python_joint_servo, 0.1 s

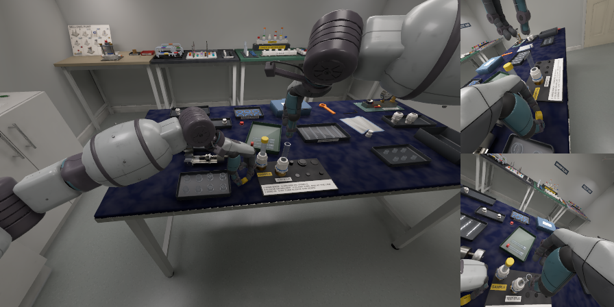R joints 147 53 -103 122 66 -83 86, 716 -192 211, 0 0 -100, 96 -27 0, 40, tips 21 28 153, 34 88 155, 9 88 154. L joints 99 36 -69 111 73 -64 18, 667 -56 37, -18 -12 -98, -59 81 1, 8, tips 21 -38 153, 23 -78 154, 9 -55 82. Torso joints 296. Base. Head -1 40. Camera 258 -2 494, 76 -2 -65, -2 -100 0
right.servo_j([2.562, 0.928, -1.802, 2.126, 1.148, -1.443, 1.496])
right.gripper.move(0.040)
right.move_thumb(0.021, 0.028, 0.153)
right.move_index(0.034, 0.088, 0.155)
right.move_middle(0.009, 0.088, 0.154)
left.servo_j([1.724, 0.632, -1.197, 1.931, 1.269, -1.109, 0.321])
left.gripper.move(0.008)
left.move_thumb(0.021, -0.038, 0.153)
left.move_index(0.023, -0.078, 0.154)
left.move_middle(0.009, -0.055, 0.082)
torso.move(0.296)
base.move(0.000, 0.000, 0.000)
head.move(-0.023, 0.703)

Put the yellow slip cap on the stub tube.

right.servo_j([2.561, 0.929, -1.802, 2.125, 1.147, -1.442, 1.496])
right.move_thumb(0.022, 0.028, 0.153)
right.move_middle(0.009, 0.088, 0.155)
left.servo_j([1.774, 0.606, -1.271, 2.036, 0.993, -1.195, 0.420])
left.gripper.move(0.000)
left.move_thumb(0.022, -0.047, 0.151)
left.move_index(0.024, -0.071, 0.152)
left.move_middle(0.009, -0.056, 0.079)
head.move(-0.026, 0.704)
